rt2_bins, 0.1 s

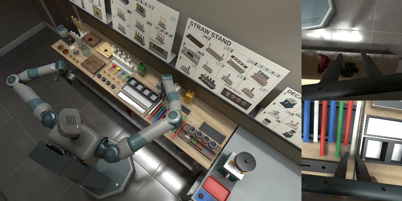R 669 -289 46, -13 3 -99, 23 97 0, 20. L 423 426 85, 0 0 -100, 0 100 0, 55. Base. Camera -37 -578 1488, 40 22 -89, 46 -89 -2

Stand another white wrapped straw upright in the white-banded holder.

0 128 128 124 128 128 128 214 128 128 128 128 128 128 145 128 128 128
